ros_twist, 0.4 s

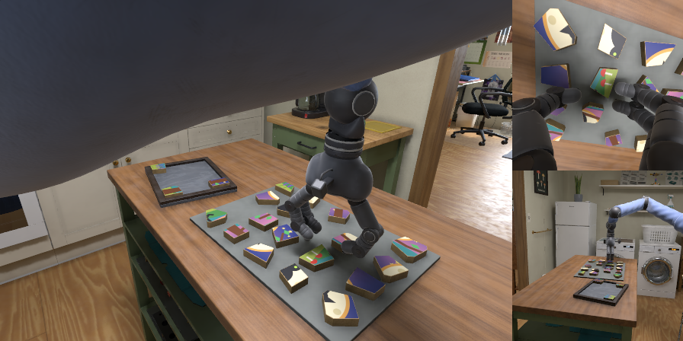R 670 -308 58, 0 4 -100, -16 99 4, 50, tips 0 -37 161, 15 36 162, -15 35 162. Base. Camera 259 -584 403, 60 70 -39, 76 -65 0

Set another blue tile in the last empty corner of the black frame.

twist: {linear: {x: -0.013, y: -0.176, z: -0.024}, angular: {x: -0.01, y: 0.00, z: 0.17}}
gripper: {position: 0.051}
thumb: {thumb_x: 0.000, thumb_y: 0.000, thumb_z: 0.000}
index: {index_x: 0.000, index_y: 0.000, index_z: 0.000}
middle: {middle_x: 0.000, middle_y: 0.000, middle_z: 0.000}
cmd_vel: {linear: {x: 0.000, y: 0.000}, angular: {z: 0.000}}
